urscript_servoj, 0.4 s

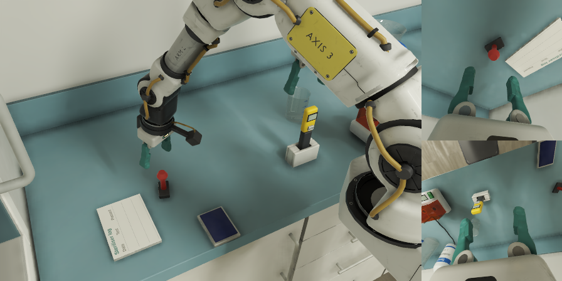R joints -40 25 -5 104 3 51 34, 396 62 273, 0 0 -100, 0 100 0, 72. L joints 19 52 -7 93 11 25 -6, 498 376 121, 16 8 -98, -45 89 0, 56. Torso joints 857. Camera -114 544 686, 68 -34 -65, -45 -89 0
servoj([-0.6940, 0.4410, -0.0869, 1.8086, 0.0486, 0.8955, 0.5850]) # right
rq_move(0) # right
servoj([0.3327, 0.9073, -0.1136, 1.6201, 0.1927, 0.4392, -0.0978]) # left
rq_move(57) # left
set_torso([0.857])

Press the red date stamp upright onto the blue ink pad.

servoj([-0.6943, 0.4416, -0.0869, 1.8077, 0.0484, 0.8948, 0.5854]) # right
servoj([0.3199, 0.8856, -0.1078, 1.6987, 0.1971, 0.3886, -0.0916]) # left
